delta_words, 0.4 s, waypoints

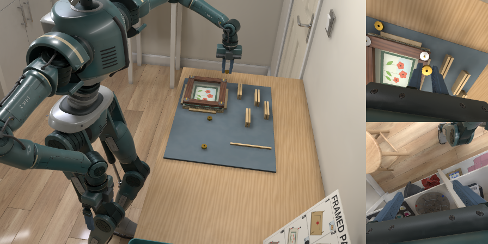R -225 987 791, 0 100 -1, 35 1 94, 110. L 235 894 1544, 1 100 -1, 100 -1 -9, 21. Base. Camera 1003, 2 61 79, 100 -4 0

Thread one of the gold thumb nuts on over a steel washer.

R right 0 L left 7 down 13 away 4 ccw 7 close 21 B500500500
